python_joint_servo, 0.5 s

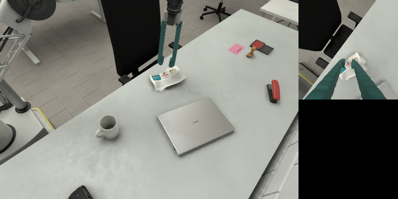R joints -66 43 55 3 81 -53, 461 959 863, -3 4 -100, 87 49 0, 36. Torso joints 185. Camera 943 306 1535, -41 45 -79, 70 71 4
arm.servo_j([-1.157, 0.742, 0.964, 0.045, 1.407, -0.929])
arm.gripper.move(0.036)
torso.move(0.185)

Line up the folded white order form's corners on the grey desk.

arm.servo_j([-1.147, 0.790, 0.873, 0.062, 1.393, -0.616])
arm.gripper.move(0.039)
